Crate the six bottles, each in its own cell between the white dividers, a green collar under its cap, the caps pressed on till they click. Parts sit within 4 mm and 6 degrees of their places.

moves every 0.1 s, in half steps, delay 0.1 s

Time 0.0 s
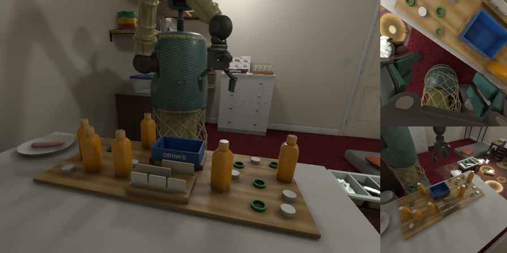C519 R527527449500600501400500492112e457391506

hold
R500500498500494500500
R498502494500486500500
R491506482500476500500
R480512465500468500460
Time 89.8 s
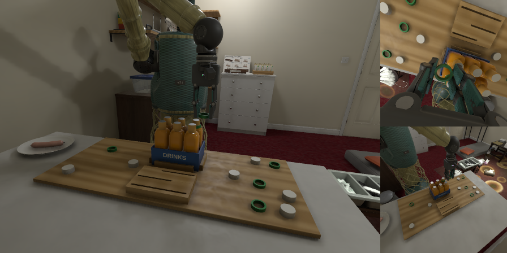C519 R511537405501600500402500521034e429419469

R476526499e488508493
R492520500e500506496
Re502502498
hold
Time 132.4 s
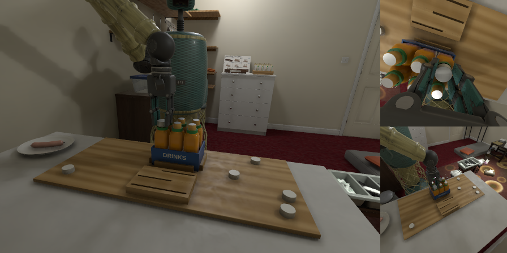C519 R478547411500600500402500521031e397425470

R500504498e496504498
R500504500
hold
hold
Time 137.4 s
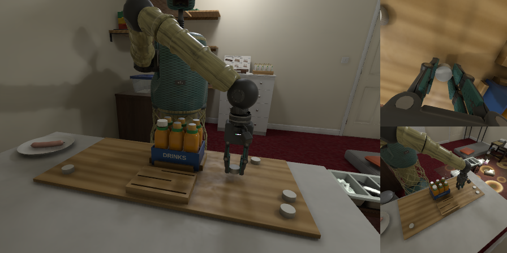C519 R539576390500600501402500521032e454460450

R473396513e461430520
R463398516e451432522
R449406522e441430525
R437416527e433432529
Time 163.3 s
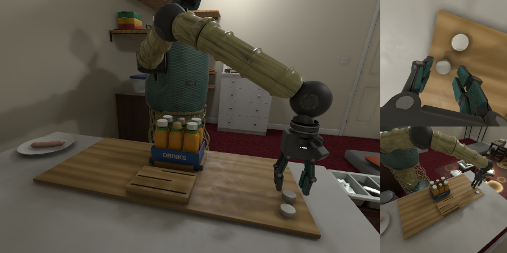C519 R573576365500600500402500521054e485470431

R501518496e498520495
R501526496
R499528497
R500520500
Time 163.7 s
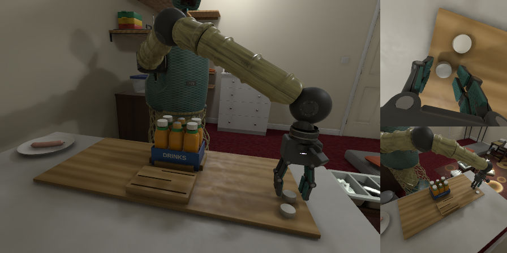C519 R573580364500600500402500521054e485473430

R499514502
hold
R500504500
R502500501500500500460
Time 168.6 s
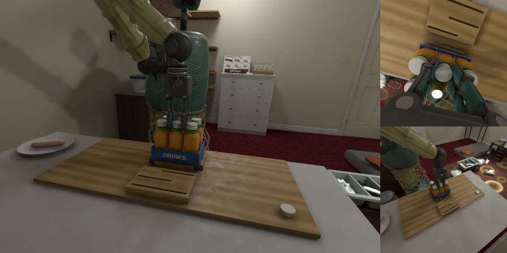C519 R492547408500600500402500521031e405420452

R498504499502500501511
R498502499
hold
hold
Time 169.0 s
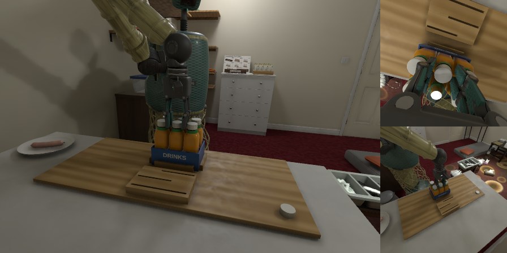C519 R491548408499600500402499521042e404421452

hold
hold
R502476501
R505452498
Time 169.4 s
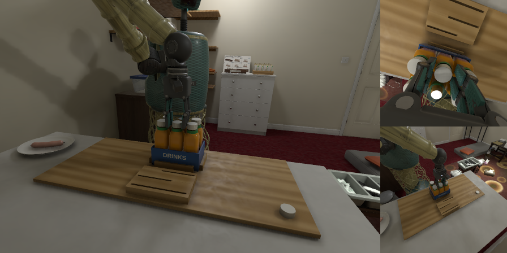C519 R491548408499600500402499521042e404421452

R523442485e501488509
R544450467500500500512e524498494
R566476447e554508475
R581498436e578518462
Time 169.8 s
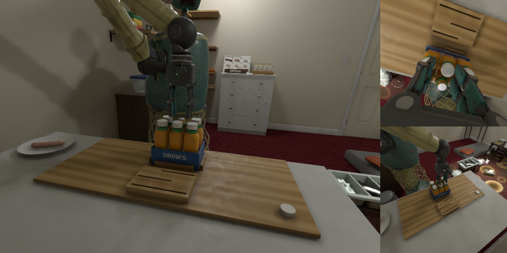C519 R496537405500600500402500521044e405419453

R586516433e587528455
R584526433e587536453
R584534433e588542455
R584538433e587548459
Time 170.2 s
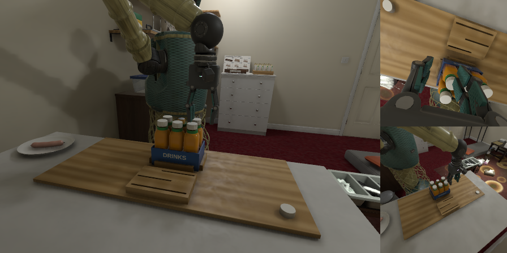C519 R513539390499600501402499521054e423424444

R583542434e585554460
R581544436e583558464
R578548437e584564467
R578550437
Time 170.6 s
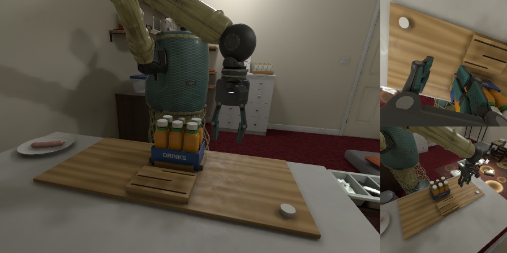C519 R531547376499600501402499521054e442436435

R578552437
R578554439
R577558441e583588481
R572562441
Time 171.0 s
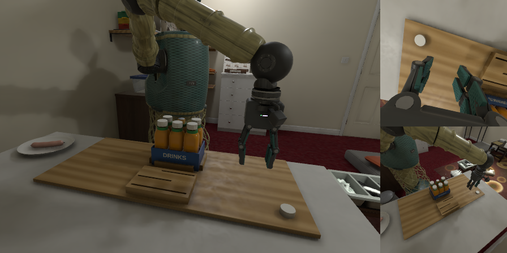C519 R547558363499600502402499521054e462452430

R567566444
R560562452
R542552466
R524540481
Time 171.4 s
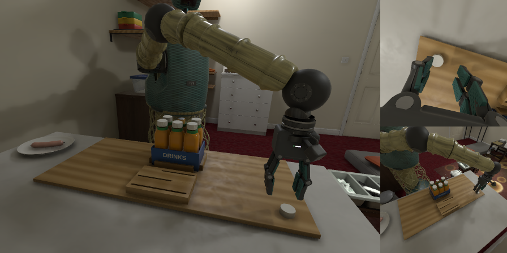C519 R562571351499600502402499521054e480473428

R508520490
hold
R500500500
hold
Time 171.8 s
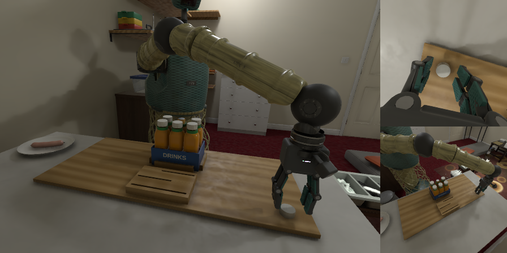C519 R565576348499600501402499521055e485480428

hold
hold
R500508506
R500518513
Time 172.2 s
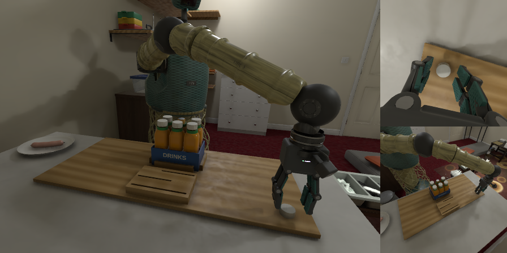C519 R565577349500600500402499521054e485479428

R501526509
R501526503
R500522500
R500514500e497514497
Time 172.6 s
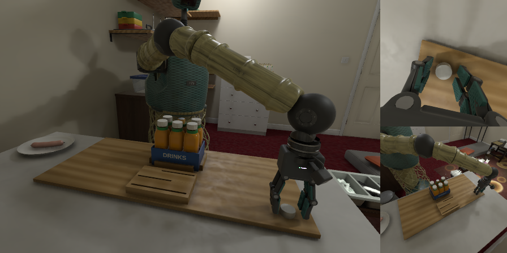C519 R565582350499600500402499521054e485481428

hold
R499502502
hold
R500500500500502500460
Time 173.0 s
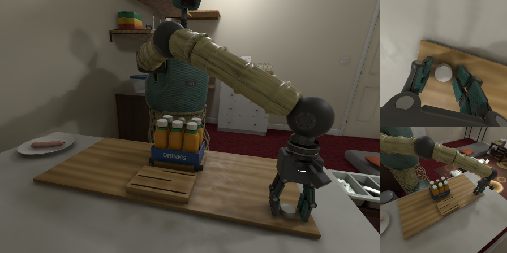C519 R565583350499600500402499521054e484483428

R500500500500502500460
R500500500500500500460
R500500500500500500460
hold
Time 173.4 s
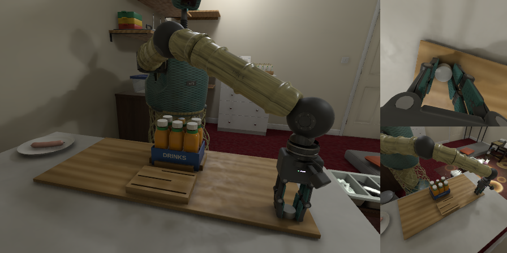C519 R565583350500600500402499522032e484483428

hold
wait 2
R499474504
R492446510
R473424527
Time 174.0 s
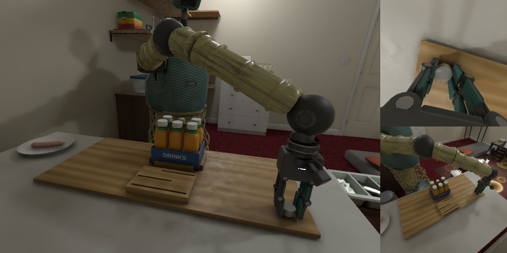C519 R565580350500600500402499522032e484481428

R456418544e429402502
R444420556
R437428562
R434436570
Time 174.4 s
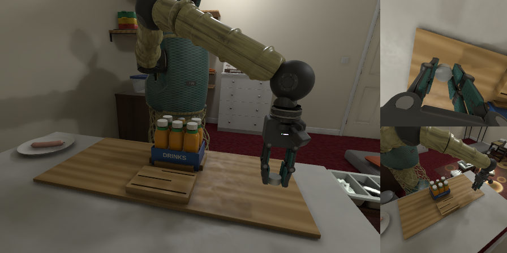C519 R555563360500600499402500522032e471461429

R432440571e412418519
R427446571
R427450571
R428452574
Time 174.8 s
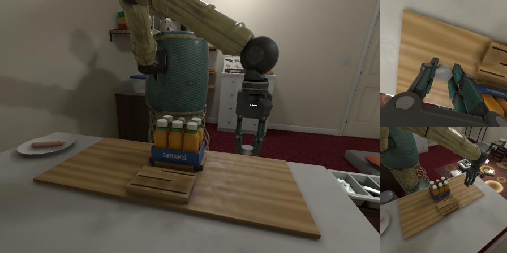C519 R540551375500600499402500522032e453442433

R428454576502498501500e415438535
R423456576e412446536
R424460575e415448540
R426462575e419452543
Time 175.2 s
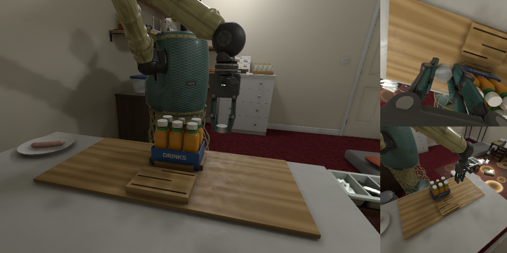C519 R524542391500600499402501521032e435427441

R425466579e418456545
R423470578e417460547
R421474578e418466549
R423484576e422474546
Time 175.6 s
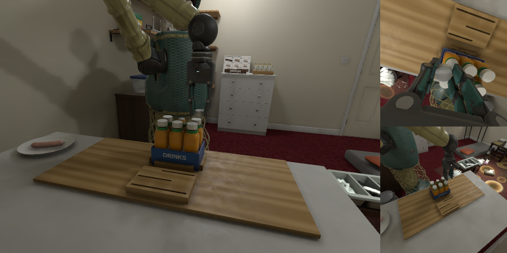C519 R508535407501600499402501521032e417417451

R430494570e432482541
R450508550e457492525
R473520528
R490516511
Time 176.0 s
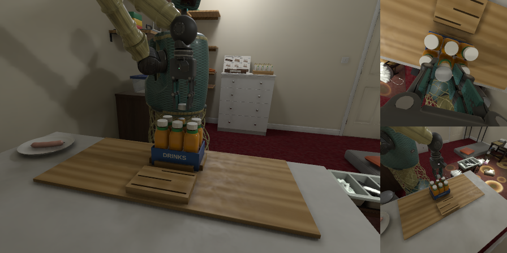C519 R495535420500600500402500521032e402413460

hold
hold
hold
hold
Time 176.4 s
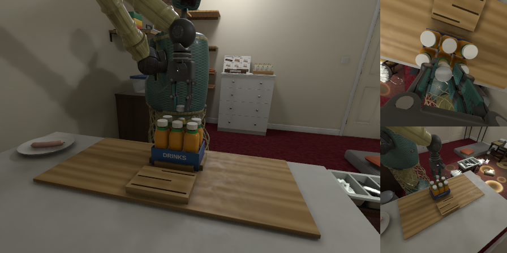C519 R494536421500600500402500521032e402413460

hold
R502500501
hold
hold
hold
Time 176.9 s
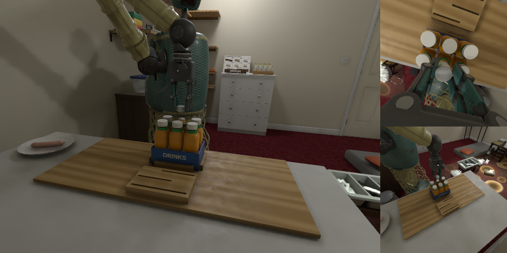C519 R494536421500600500402500521032e402413460

R500500500
hold
R503506499
R503518499
R502528501
R500532500
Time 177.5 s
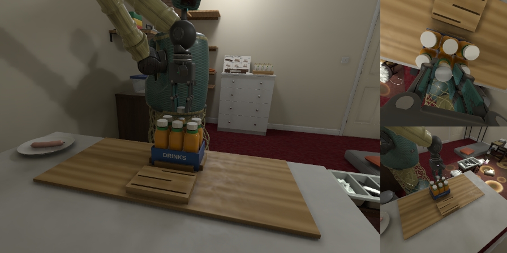C519 R494539421500600500402500521032e404414458

R500530500e505512485
R502526501
R502524501
R502526501
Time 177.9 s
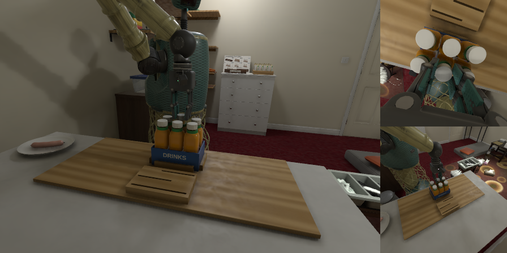C519 R494545421500600500402500521032e405416456

R501526503
R500532500
R498534499
hold
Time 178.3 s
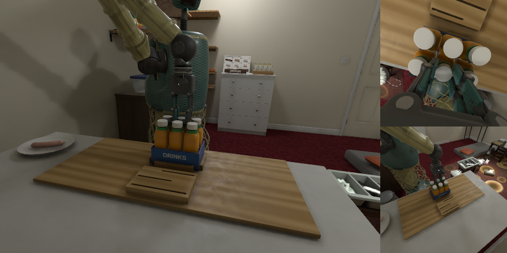C519 R495547421500600500402500521032e407416455

R498524499
R498512499e493510495
R498506499502500501510
R498504499
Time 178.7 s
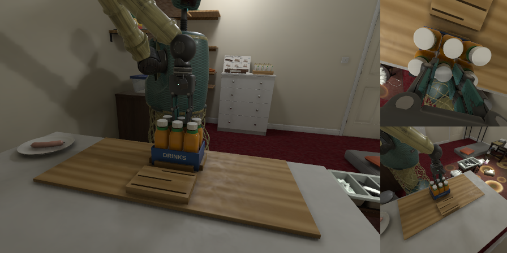C519 R495547421500600500402500521032e406416455

R500504500
hold
hold
hold
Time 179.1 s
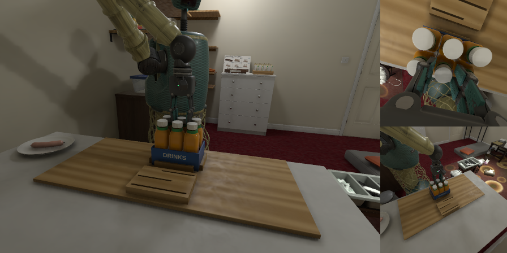C519 R495548421500600501402500521042e406417455

hold
R500472500
R500442500
R499412497e466478535
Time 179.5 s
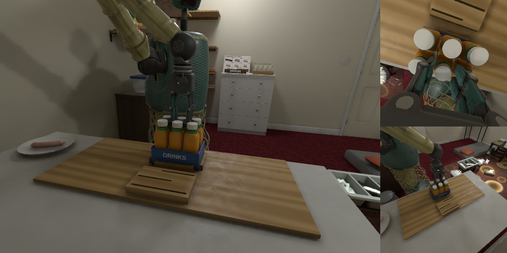C519 R494544420500600501402500521042e405416456

R497398490500500500540e459480536
R495394479500502500540e464482536
R493402472500500500540e472484530
R494424476500500500540e482490521
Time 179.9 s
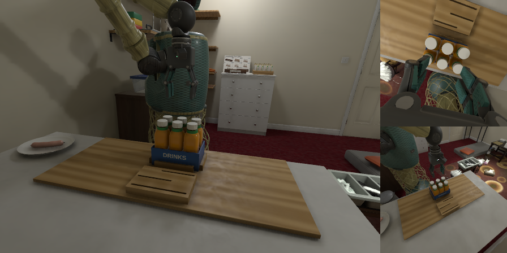C519 R493523418500600500402500522080e398411464

R495452483500500500525e491494512
R499478491e499496504
R501492496e502498501
Re503500499
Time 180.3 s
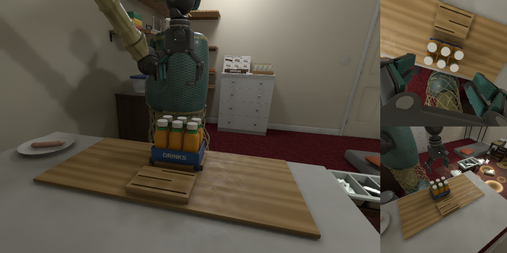C519 R493514414501600500402501521112e395409467

hold
hold
hold
hold
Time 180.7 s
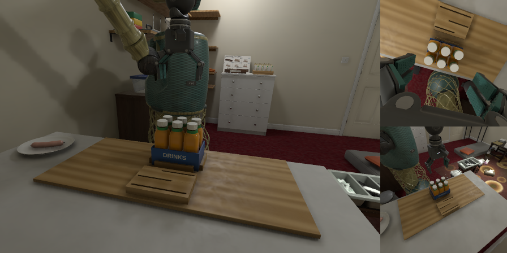C519 R493514414500600500402500521112e395409467

hold
hold
hold
hold
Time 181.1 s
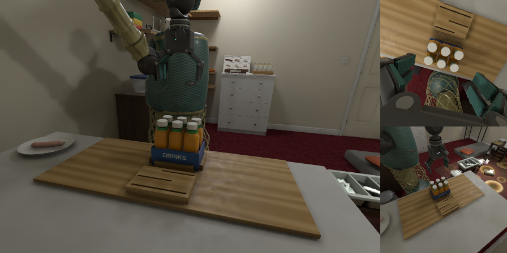C519 R493514414500600500402500521112e395409467

done
